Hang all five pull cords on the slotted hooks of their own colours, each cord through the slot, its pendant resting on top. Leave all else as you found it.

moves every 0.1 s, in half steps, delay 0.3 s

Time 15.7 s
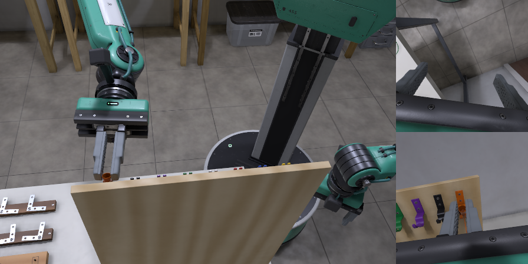C550 R474609322505507400400498495013e442584464 L592702360500600501590500456110e683655381

hold
hold
hold
R503498503500500500510
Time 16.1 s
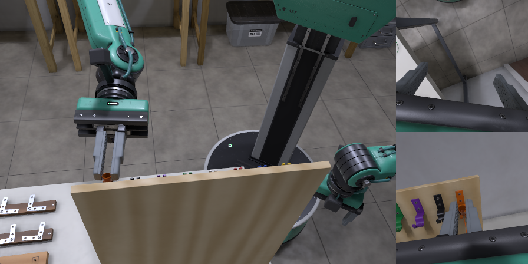C550 R474609322505507400400498495013e442584464 L592702360500600501590500456110e683655381

hold
hold
hold
hold
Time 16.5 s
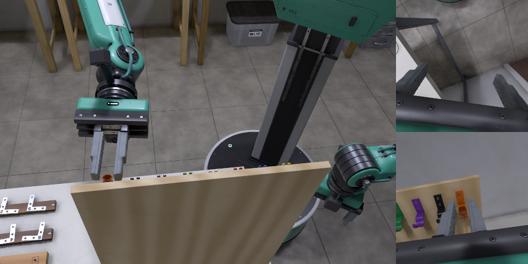C550 R474609322505507400400498495023e442584464 L592702360500600501590500456110e683655381

hold
R500498508
R500496520
R501494542
